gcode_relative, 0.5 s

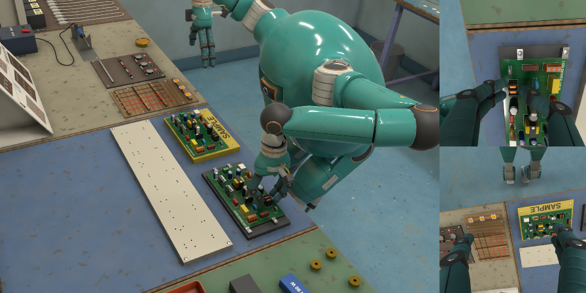R 362 -86 207, 0 0 -100, 0 100 0, 126, tips 0 -75 146, 12 74 147, -12 74 147. L 348 394 41, -5 0 -100, 100 2 -4, 20, tips 0 19 145, 12 -18 146, -12 -18 147. Base. Camera 802 1104 834, -32 -72 -61, -93 37 5

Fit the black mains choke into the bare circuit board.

T2 G91 G1 X6.5 Y-2.8 Z48.9 A0.0 B-0.6 C0.0 S73.8
T2 M100 (thumb) 0.0 30.0 0.2
T2 M100 (index) 0.0 -29.7 0.1
T2 M100 (middle) 0.0 -29.1 -0.6
